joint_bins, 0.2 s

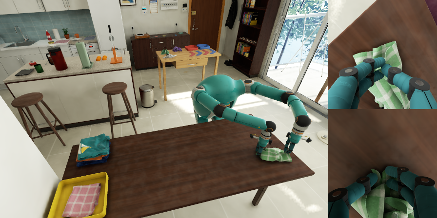R joints 129 27 -90 54 106 -84 -85, 615 29 17, -1 1 -100, -74 67 2, 13, tips 0 -16 146, 12 13 147, -12 14 146. L joints 122 53 -78 61 -82 85 -7, 684 178 63, 9 -9 -99, 74 -66 13, 0, tips 0 6 146, 12 -3 147, -12 -3 147. Torso joints 315. Base. Camera 1253 -731 959, -81 14 -58, 20 98 -5

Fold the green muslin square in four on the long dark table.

128 128 128 128 128 128 128 8 128 130 128 128 126 128 128 126 129 128 128 128 128 128 128 128 0 128 128 128 128 128 128 128 128 128 128 128 128 128
